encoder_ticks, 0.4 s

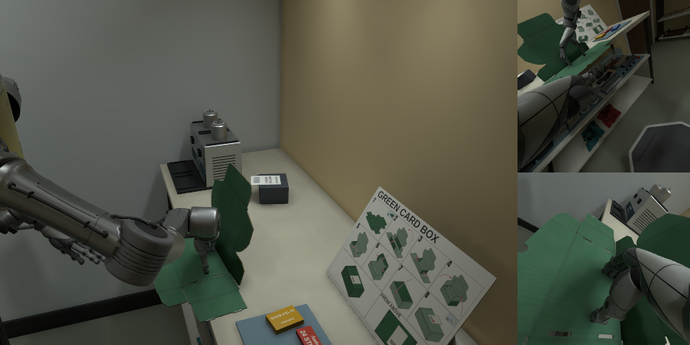R joints 53 41 -83 99 65 -33 -8, 563 -43 838, 1 1 -100, 21 98 1, 80, tips 11 3 134, 25 99 135, 6 99 135, -11 100 131. L joints -26 46 -69 126 -43 -41 66, 167 95 806, 2 -21 -98, -89 44 -11, 39, tips 30 -105 101, 29 -155 104, 5 -165 110, -19 -156 105. Torso joints 841. Base. Camera 376 -1119 1651, 29 85 -43, 95 -32 -1
2654,2514,1101,3180,2785,1673,1962,80,11,3,134,25,99,135,6,99,135,-11,100,131,1757,2567,1265,3485,1560,1585,2801,39,30,-105,101,29,-155,104,5,-165,110,-19,-156,105,841,0,0,2048

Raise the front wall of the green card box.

2652,2504,1092,3158,2798,1676,1948,83,11,5,134,25,99,135,6,109,137,-11,99,131,1720,2552,1296,3481,1403,1480,2901,39,31,-105,101,30,-154,105,5,-166,110,-19,-156,106,840,0,0,2048
